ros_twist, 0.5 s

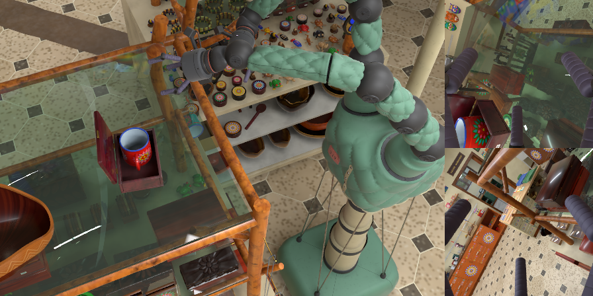R 478 -281 1479, 62 78 -7, 72 -60 -34, 102. L 727 -210 1648, 77 -46 -43, -63 -66 -41, 94. Camera 977 838 2811, -22 -53 -82, -92 39 0

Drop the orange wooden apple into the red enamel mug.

right_twist: {linear: {x: 0.000, y: 0.000, z: 0.000}, angular: {x: 0.00, y: 0.00, z: 0.00}}
right_gripper: {position: 0.102}
left_twist: {linear: {x: -0.089, y: -0.187, z: -0.010}, angular: {x: 0.04, y: -0.06, z: -0.25}}
left_gripper: {position: 0.094}
